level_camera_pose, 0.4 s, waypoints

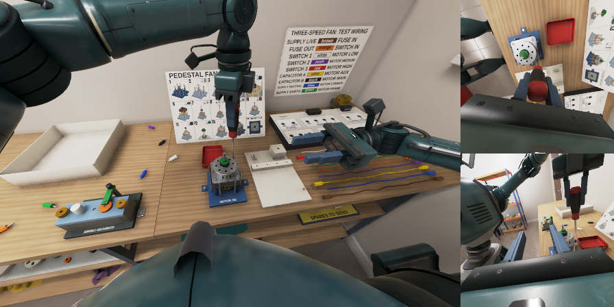R 163 233 247, -99 0 -16, -16 0 99, 48. L 8 219 349, 1 100 0, 28 0 96, 29. Base. Head -10 45. Camera 473, 0 71 71, 100 0 0
R541558312401500484484500599048 L502555337501600500528500596029 B500500500 E500500

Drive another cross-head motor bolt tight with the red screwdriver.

L502555338501600500589499546000
